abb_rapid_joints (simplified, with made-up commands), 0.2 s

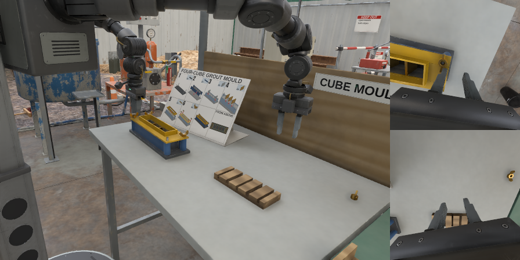R joints 96 56 -124 63 -65 16 -82, 521 -605 974, 0 0 -100, 2 -100 0, 40. L joints 91 4 -125 96 -56 -2 -15, 466 70 908, -1 0 -100, 28 96 0, 37. Torso joints 854. Base. Camera -309 -849 1277, 75 56 -36, 61 -79 4
T_ROB_R: MoveAbsJ [95.6,56.5,-124.2,63.0,-64.6,15.7,-81.7], v10, fine, tool0;
T_ROB_R: g_MoveTo 39.7;
T_ROB_L: MoveAbsJ [90.8,3.9,-124.6,96.1,-55.7,-2.3,-15.3], v10, fine, tool0;
T_ROB_L: g_MoveTo 37.5;
Set_torso [853.8];
Set_base [0.0,0.0,0.0];

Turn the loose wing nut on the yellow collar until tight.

T_ROB_R: MoveAbsJ [95.5,56.5,-124.1,63.0,-64.5,15.7,-81.7], v10, fine, tool0;
T_ROB_L: MoveAbsJ [90.4,1.5,-123.9,96.8,-56.4,-3.2,-12.3], v100, fine, tool0;
T_ROB_L: g_MoveTo 37.7;
